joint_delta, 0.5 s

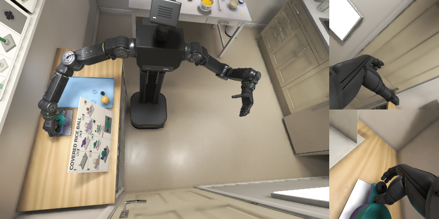R joints 1 71 -12 64 85 -36 -14, 446 -637 78, 0 0 -100, 97 -22 0, 41, tips 13 12 104, 20 66 105, 5 66 105, -9 34 55, -18 33 50. L joints 2 58 45 121 92 -62 88, 449 368 523, 48 -88 -2, -86 -47 20, 81, tips 13 10 103, 18 -89 104, 3 -89 105, -11 -90 102, -24 -88 86. Torso joints 843. Base. Camera 730 -113 1161, -37 16 -92, 5 99 15

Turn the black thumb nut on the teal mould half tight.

R646438448429429450486501t500500500m500500500r500500499l500500500 L501501496498499502500500 B500500500
